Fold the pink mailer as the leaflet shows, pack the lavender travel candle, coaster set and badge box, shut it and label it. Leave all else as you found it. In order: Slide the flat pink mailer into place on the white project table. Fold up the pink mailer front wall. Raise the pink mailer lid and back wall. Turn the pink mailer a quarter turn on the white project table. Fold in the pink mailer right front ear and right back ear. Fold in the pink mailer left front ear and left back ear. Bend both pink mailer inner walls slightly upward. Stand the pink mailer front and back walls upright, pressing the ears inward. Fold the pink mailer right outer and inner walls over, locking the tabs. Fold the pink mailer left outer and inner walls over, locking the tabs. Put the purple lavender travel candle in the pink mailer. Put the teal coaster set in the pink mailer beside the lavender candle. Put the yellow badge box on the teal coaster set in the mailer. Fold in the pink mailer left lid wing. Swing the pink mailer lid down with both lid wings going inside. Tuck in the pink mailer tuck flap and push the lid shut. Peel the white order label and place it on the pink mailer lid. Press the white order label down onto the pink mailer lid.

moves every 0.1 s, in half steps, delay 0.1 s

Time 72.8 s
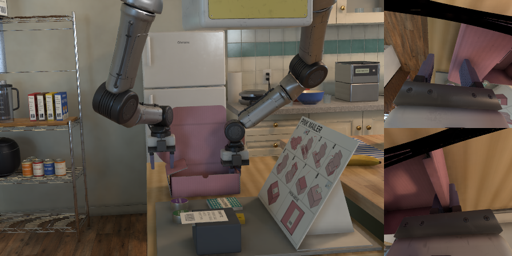C510 R534622656500600500600500509010e597524649 L470606650500600500600500508055e445539576

L523506503
L543510503
L549518502
L542526502
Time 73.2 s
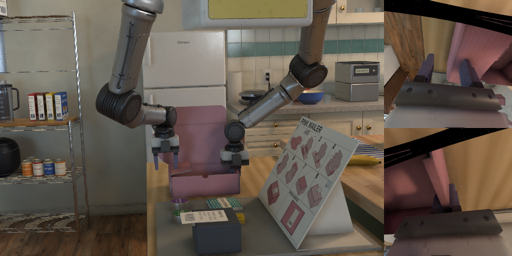C510 R534622656500600500600500509010e597524649 L475607651500600500600500508055e448540577

L526538502
L510548500e518500516
L498554499e512500517
L496550499500500500460
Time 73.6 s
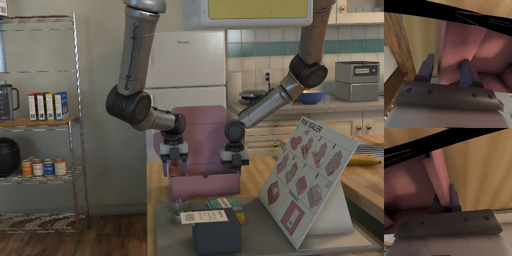C510 R534622656500600500600500509010e597524649 L481615651500600499600500508055e453540580

L496536499500500500460
L496520499502500501460
L496512499
L491508498500500500460
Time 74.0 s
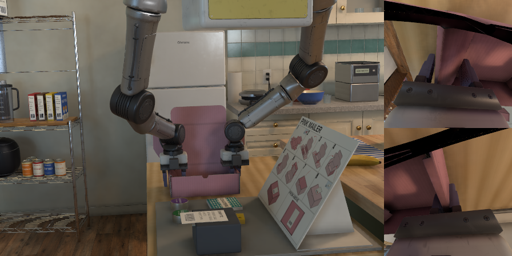C510 R534622656500600500600500509010e597524649 L480623651501600500600500508048e456541582

L488504499500500500461
L490502500
L493502500
L496502499
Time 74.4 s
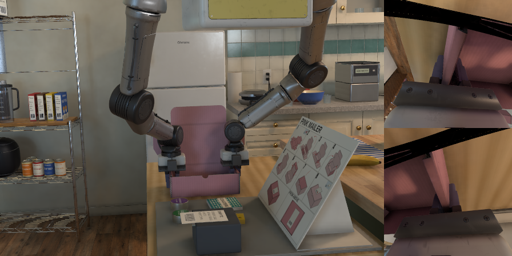C510 R534622656500600500600500509010e598524649 L478624651500600500600500508017e455540582

hold
hold
hold
hold
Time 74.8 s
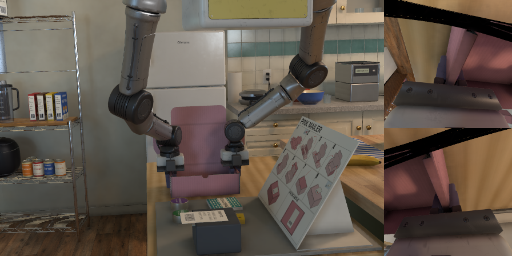C510 R534622656500600500600500509010e598524649 L477624651500600500600500508010e454540582

hold
hold
hold
hold
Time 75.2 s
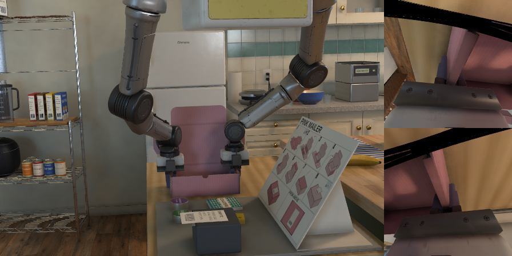C510 R534622656500600500600500509010e598524649 L477624651500600500600500508009e454540582

L503510500498502499506
L503518500
L503524500
L503526500
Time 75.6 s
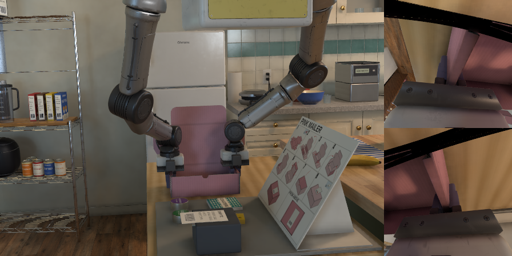C510 R534622656500600500600500509010e597524649 L477624651500600500600500508009e455540582

L504524498498502499506
L504520498498502499529
hold
hold
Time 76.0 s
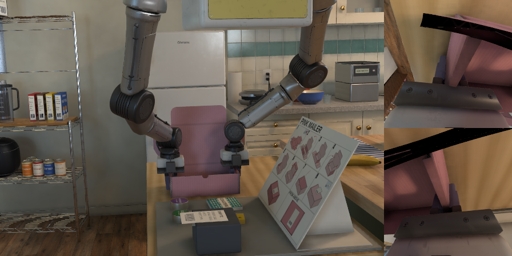C510 R534622656500600500600500509010e597524649 L477625651500600500600500508018e456540583

hold
hold
hold
hold
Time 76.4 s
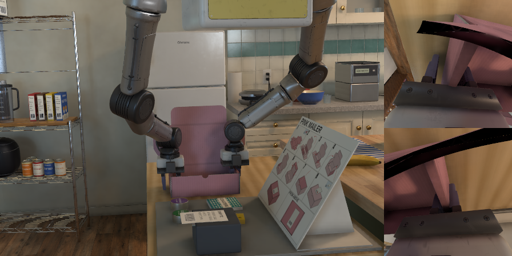C510 R534622656500600500600500509010e597524649 L477625651501600500600499508038e455540583

L502514497499500504500
L502512497498500509500
L500510497497500518500
L495510496497502523500
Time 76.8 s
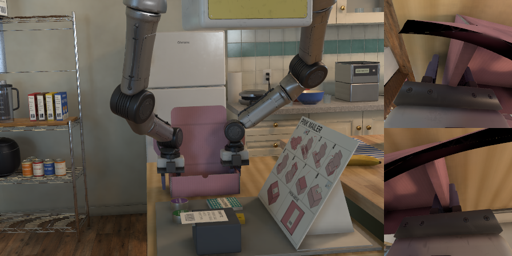C510 R534622656500600500600500509010e598524649 L477625651496600500600504508038e456540583

L500516497497502518500
L502520497498500509500
hold
hold
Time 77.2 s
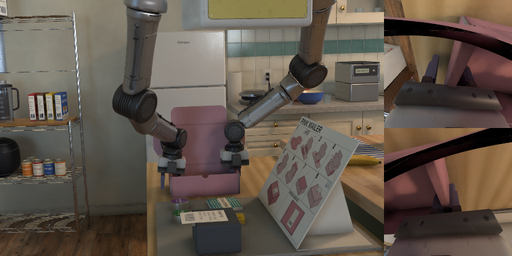C510 R534622656500600500600500509010e597524649 L475626651487599499599513507038e457540584

hold
L507518498
hold
R500500500500498500523 L510508497500500497500
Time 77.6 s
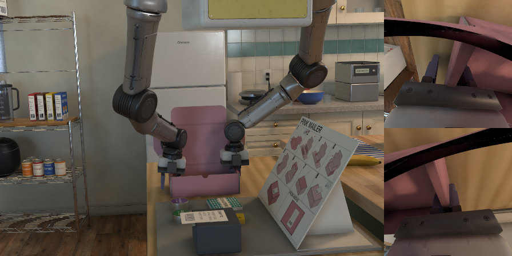C510 R534622656500600500600500509010e598524649 L475626651487599499599513507038e457540584

L514492498500500487500
R501470498500496500500 L514452498498502486500
R501414496500488500500e539460535 L505398496500508493500
R505394474503466500480e544450541 L505386474500532497540
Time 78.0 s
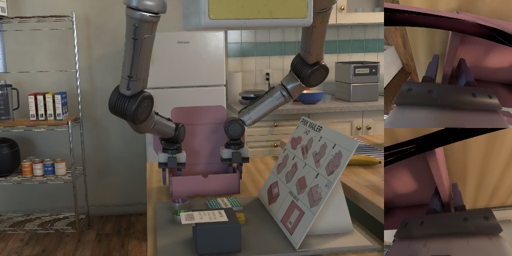C510 R534617655500600500599500511025e599523650 L478618651495600499600505506038e455541582

R517422429505434496500e531462529 L512416429498566499540
R526464384505408494500e512484514 L519458383497594498540
R526492368505396494500e492498504 L521488362497606498538
R526506368505392494500e474508498 L523502362497610498500
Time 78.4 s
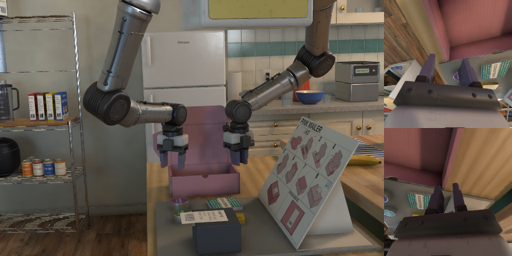C510 R538603639501600504580496560018e605516656 L480603634496600501589503455056e440538569

R529510368505392494500e462514493 L525508360495610496500
R527518377505394494500e468530476 L522528373495606496500
R522530393505394494500e492550448 L517560399496598495500
R516530424504418495500e509546446 L512562436498570496500
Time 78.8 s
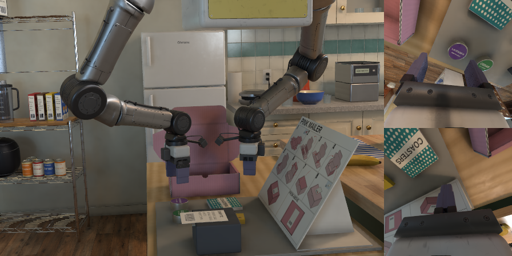C510 R543606612500600510512490599000e599519654 L485607606499600500530500405080e426532559

R508516463501460498500e508524470 L505532471498532499500
L499508494500508500500
R499500504500500500500 L498500503
hold
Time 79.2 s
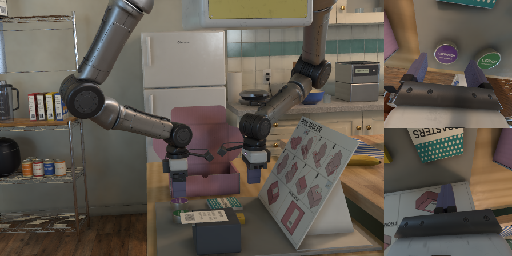C510 R544609605498599511484489598000e600525647 L486614600500600500508500400080e425532558

hold
L498516503
L498530503
L499538502
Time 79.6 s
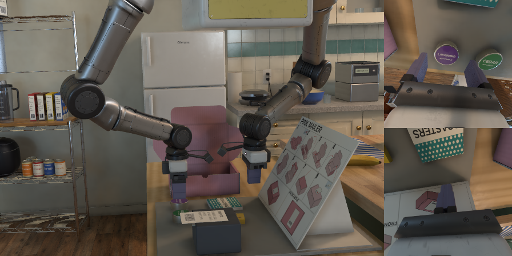C510 R544609605498599511484489598000e600525647 L485616600500600500508500400080e426532559

L500538500500500500472
L500530500
L500520500
hold
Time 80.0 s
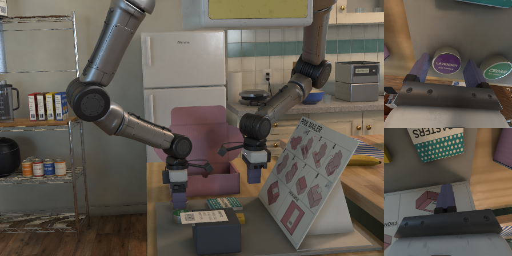C510 R544609605498599511484489598000e600525647 L485623601500600500508500400070e429534559

hold
L500500500
hold
L500500500500500500495
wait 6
L500492500
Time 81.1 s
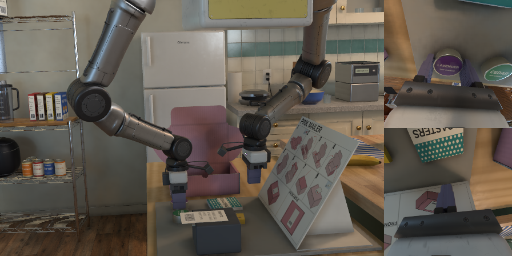C510 R544609605498599511484489598000e600525647 L485624601500600500508500400056e429534560

L500480500
L499462502
L499446502
L500434500
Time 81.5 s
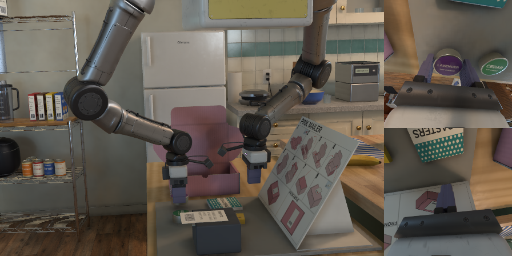C510 R544609605498599511484489598000e600525647 L485617601500600500508500400056e427533559

L500436500e473482502
L500462500
L500488500
hold
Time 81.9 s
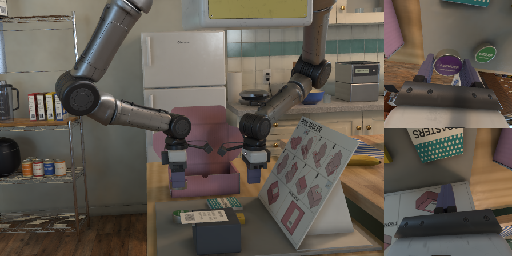C510 R544609605498599511484489598000e600525647 L485607601500600500508500400056e422530559

hold
hold
hold
L516466522
L535438547
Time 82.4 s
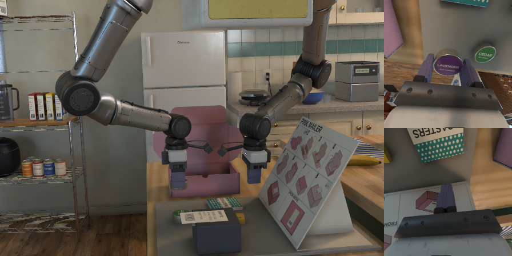C510 R544609604498599511484489598000e600525647 L485607601500600499508499400056e422530559

R500500503 L555454576
L572488591
L578504598500498500500
L577506600
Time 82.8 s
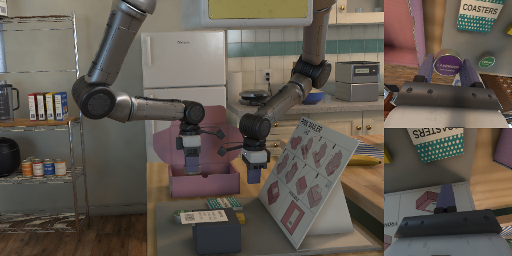C510 R544609605498599511484489598000e600525647 L498599617500600499508499400056e431534570

L575506599
L575506596
L574514595
L567530587
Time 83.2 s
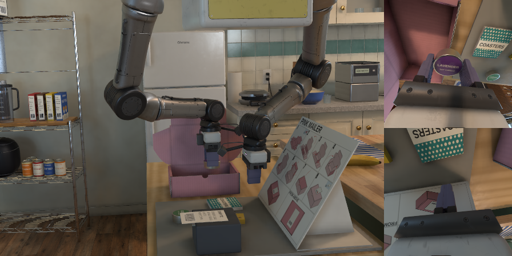C510 R544609605498599511484489598000e600525647 L515601639500600499509499400056e450537587

L546566558
L524594528
L505596506
L499576502
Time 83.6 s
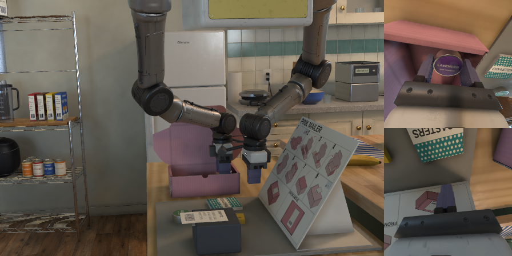C510 R544609605498599511484489598000e600525647 L524616650500600499509499400056e469536598

L496548499
L498524499500500500510
L498508499500500500509
hold
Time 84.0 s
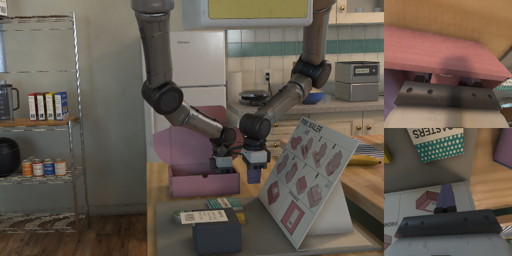C510 R544609605498599511484489598000e600525647 L524625650500600499509499400056e476536599

hold
hold
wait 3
R500488500 L500448500
R500476500 L500398497500498500460
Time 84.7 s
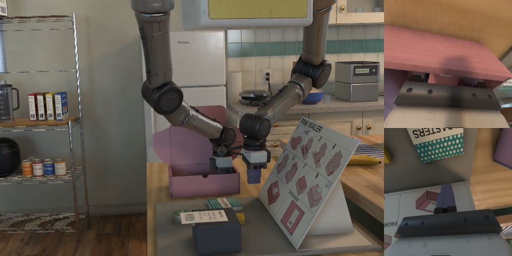C510 R544609605498599511484489598000e600525647 L523625650500600500509500400065e476536599

R494472501 L487390475503498500460
R490476500 L476412443504498501460e415506460
R485494496 L464450409504498501460
R481512498 L455486392504496501460
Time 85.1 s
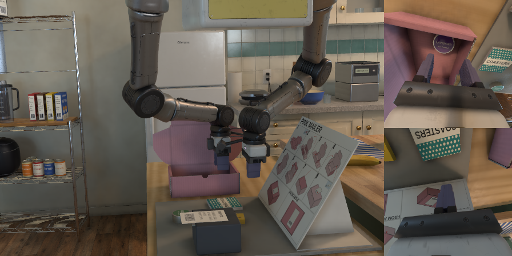C510 R544603605498599511484489598000e601524649 L521604644500600502510502401052e460537593

R487524497 L450506378504496501460
R492530497 L450508378504496501465
R497530500 L452508379506496502500
R500530500 L452514385507496500500
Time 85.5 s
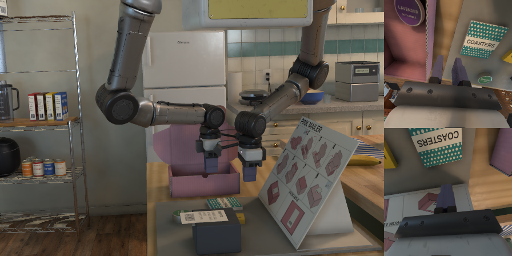C510 R541608604499599511484489598000e598526647 L511603619499600506513506401017e444539574

R501530498 L462544408506496499500
R500530500 L474572435
R500518503 L487558467502498501500
R502506501
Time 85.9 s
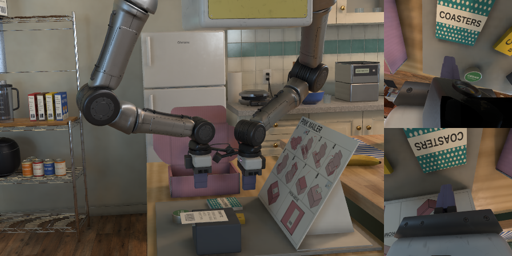C510 R540614604498599511484489598000e597528644 L502612599499600509515510402000e436537559

Re495498504
hold
L500500500
R498502499 L500502500
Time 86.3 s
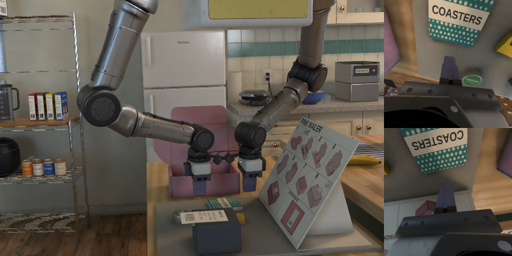C510 R541615604498599511484489598000e596528644 L502615598498599510516510402000e436537557

R496516502500502500500 L500516503500502500500
R493530502 L501532506
R493538500 L504540505
R494540498 L506540502
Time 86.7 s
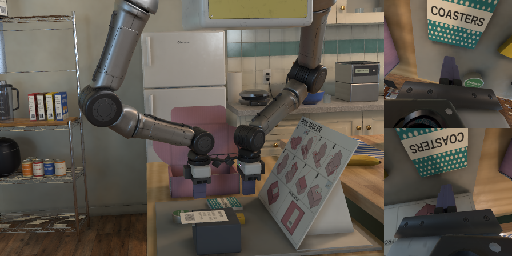C510 R540618605499599511485489598000e595529643 L502618599498599510515510402000e438538558

R494532498 L507530500
R494520498499500502500 L507518500
R491510498 L510508503
R488504499 L513504503
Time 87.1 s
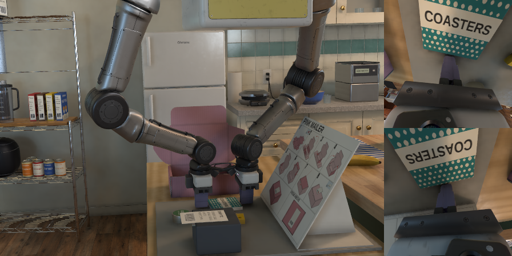C510 R538625604500599510485490598000e592532639 L503625599498599510515510402000e441540559

R488500499 L512502501
R490500500 L507500500
hold
hold
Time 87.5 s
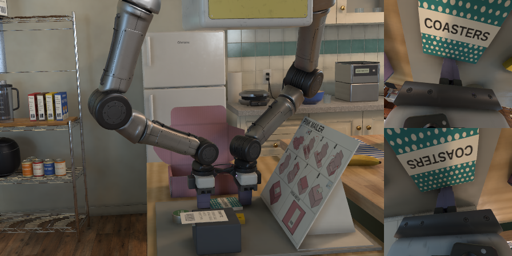C510 R537626604499599510485490598000e591532639 L504626599498599510515510402000e443540560

R490490500 L507490500
R490478500e497492513 L507480500
R491460498e501486521 L509460502
R493444500e508482526 L509442502
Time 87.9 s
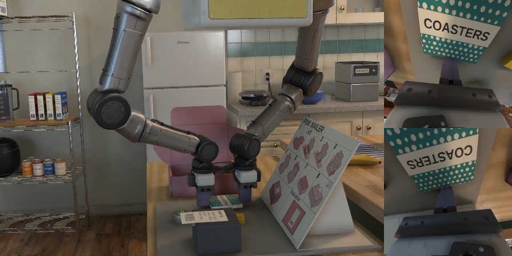C510 R537623604500599510485490598000e591531640 L504623599497599510515510402000e442540559

R491432498e510480526 L509432502
R492434501e510480526 L509434502
R490458500 L509458502
R491484498
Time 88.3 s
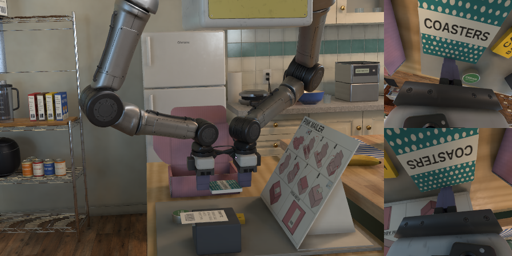C510 R537610604500599510485490598000e594527645 L504610599497599510515510402000e438538558

R492494497 L510494500
L510496500
hold
hold
R482468527 L500468530502502497500
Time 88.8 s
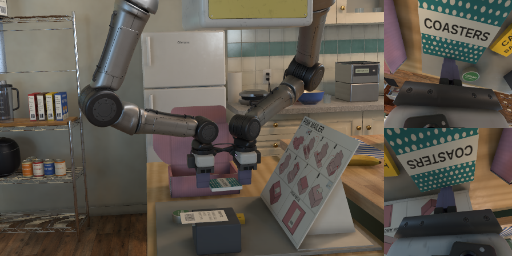C510 R537609604500599510485490598000e594527646 L504609599497599510515510402000e437538558

R472444559500502503500 L490444563
R461454593500504503500e494456551 L478454597501504498500e481488561
R455482604e486458547 L473480610500504497500
R453494613499502504500e484460541 L471494616500504497500
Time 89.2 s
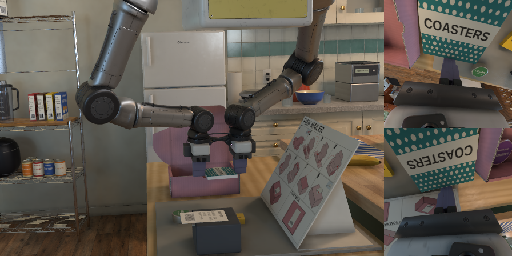C510 R534602615500599510487490599000e594521653 L501602611497599511514511402000e434536565

R452496615499504504500e480462535 L470496621500504497500
R454496616500504503500 L471496619500504497500
R452500615 L470500618501504496500
R454514609500502503500 L472514612502504497500
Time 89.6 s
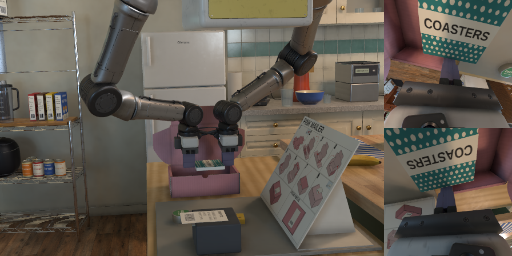C510 R526602639500599510489490599000e591513660 L493602636497599510511510401000e434533581

R458534597500504503500 L476534603501504498500
R472568562e452520481 L489568567
R481594528e447540461 L498594532
R490592503 L506592505
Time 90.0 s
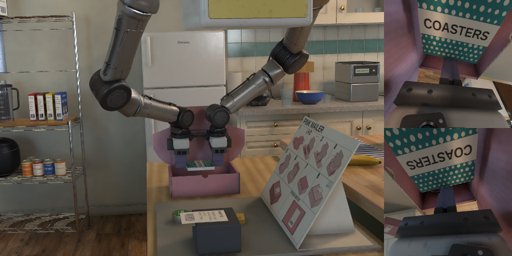C510 R519610659500599510491490599000e583513660 L486610656498599510509510401000e440531593

R491570498 L510570500
R492542501 L509542505
R493520500 L507522500
R501506498 L501508498
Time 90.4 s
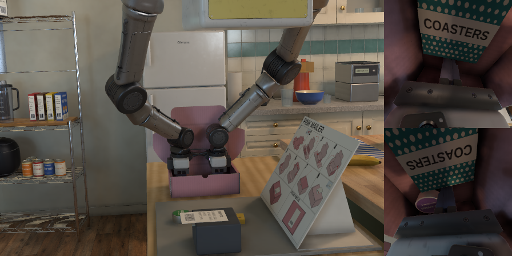C510 R519626660500599510491490599000e575521652 L486626657498599510509510401000e450534596

R510500500 L496500499
R512500501 L493498500
L494500501
hold
